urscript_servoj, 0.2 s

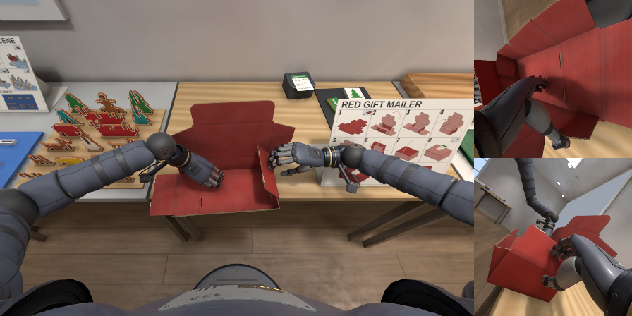R joints 44 55 -75 86 -17 54 65, 452 -130 903, 3 71 -71, 3 71 71, 50, tips 15 14 124, 21 78 125, 4 79 125, -12 80 122, -28 82 109. L joints 44 44 -69 104 67 -59 -91, 484 122 837, 59 -4 -80, 57 72 39, 96, tips 14 21 118, 16 -117 117, 4 -116 120, -12 -112 119, -28 -109 99. Torso joints 748. Base. Head 0 56. Camera 120 0 1448, 57 0 -82, 0 -100 0
servoj([0.7706, 0.9513, -1.3162, 1.5063, -0.2967, 0.9372, 1.1369]) # right
rq_move(123) # right
set_thumb([0.015, 0.014, 0.124]) # right
set_index([0.021, 0.078, 0.125]) # right
set_middle([0.004, 0.079, 0.125]) # right
set_ring([-0.012, 0.080, 0.122]) # right
set_little([-0.028, 0.082, 0.109]) # right
servoj([0.7730, 0.7640, -1.1992, 1.8224, 1.1689, -1.0247, -1.5894]) # left
rq_move(0) # left
set_thumb([0.014, 0.021, 0.118]) # left
set_index([0.016, -0.117, 0.117]) # left
set_middle([0.004, -0.116, 0.120]) # left
set_ring([-0.012, -0.112, 0.119]) # left
set_little([-0.028, -0.109, 0.099]) # left
set_torso([0.748])
set_base([0.000, 0.000, 0.0000])
set_head([0.0001, 0.9687])

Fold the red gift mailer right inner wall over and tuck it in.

servoj([0.7968, 0.9262, -1.3451, 1.5115, -0.3408, 0.8856, 1.1713]) # right
rq_move(120) # right
set_index([0.021, 0.080, 0.125]) # right
set_middle([0.004, 0.080, 0.125]) # right
set_little([-0.028, 0.081, 0.109]) # right
servoj([0.7675, 0.7544, -1.2137, 1.8110, 1.1228, -1.0235, -1.5728]) # left
set_thumb([0.016, 0.021, 0.118]) # left
set_index([0.021, -0.117, 0.117]) # left
set_little([-0.029, -0.109, 0.099]) # left
set_base([0.000, 0.000, 0.0004])
